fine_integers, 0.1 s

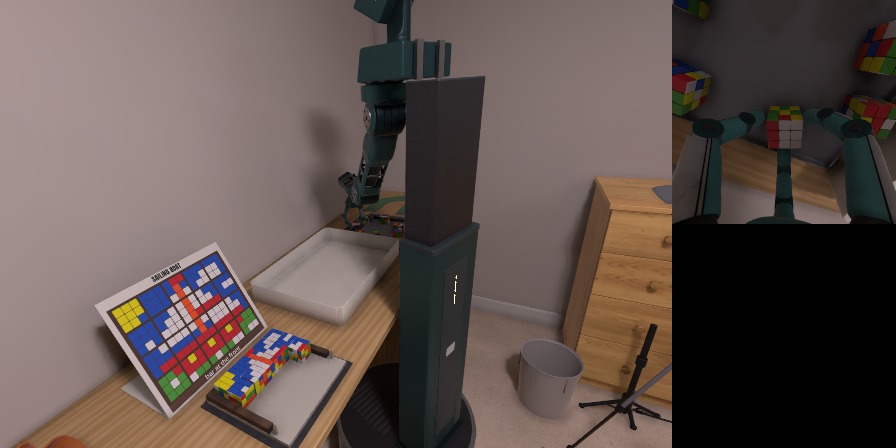R 506 -280 826, -1 0 -100, -28 96 0, 53, tips 0 -35 153, 30 17 153, -30 17 153. Base. Camera -584 768 1443, 71 -60 -38, -66 -75 -7
50633,-27977,82632,4384,-31063,-68,5285,0,-3521,15290,2994,1728,15266,-2979,1720,15278,0,0,0

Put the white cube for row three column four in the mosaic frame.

50638,-27984,82422,4382,-31076,-54,4104,0,-2939,15241,2422,1387,15217,-2404,1377,15228,0,-2,1
